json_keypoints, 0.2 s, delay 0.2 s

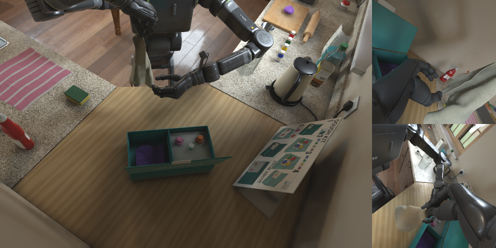R 373 -127 453, 0 0 -100, -17 99 0, 0, tips 16 43 125, 27 48 125, 8 52 127, -10 43 56, -22 42 51. L 425 -84 257, -39 -90 -18, -92 40 -1, 34, tips 15 -23 124, 24 -71 125, 6 -71 125, -10 -40 66, -22 -39 59. Base. Camera 1045 -199 988, -49 22 -85, 22 97 12
{"right": {"points": [373.2, -127.0, 572.8, 374.9, -136.9, 452.8, 371.6, -117.1, 452.8], "thumb": [15.9, 43.0, 124.7], "index": [26.9, 48.3, 125.1], "middle": [7.9, 52.0, 126.6], "ring": [-9.9, 42.7, 56.0], "little": [-21.9, 41.8, 50.6]}, "left": {"points": [472.3, 23.9, 278.3, 400.5, -73.6, 256.8, 449.6, -95.1, 257.1], "thumb": [14.9, -22.6, 124.0], "index": [23.5, -71.3, 125.3], "middle": [6.2, -71.2, 125.4], "ring": [-10.0, -40.2, 66.3], "little": [-21.5, -39.2, 59.5]}, "base": [0.0, 0.0, 0.000]}

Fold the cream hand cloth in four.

{"right": {"points": [373.2, -127.1, 572.9, 374.9, -136.9, 452.9, 371.6, -117.2, 452.9], "thumb": [19.0, 72.3, 110.8], "index": [19.0, 34.9, 118.8], "middle": [4.3, 35.9, 117.2], "ring": [-10.2, 42.2, 56.2], "little": [-21.4, 41.5, 50.7]}, "left": {"points": [462.7, 12.1, 276.1, 390.5, -85.3, 255.1, 439.7, -106.9, 254.9], "thumb": [15.2, -23.2, 124.0], "index": [23.6, -70.5, 125.3], "middle": [6.2, -70.9, 125.4], "ring": [-10.0, -40.2, 66.7], "little": [-21.0, -39.2, 59.7]}, "base": [-0.1, 0.0, 0.000]}
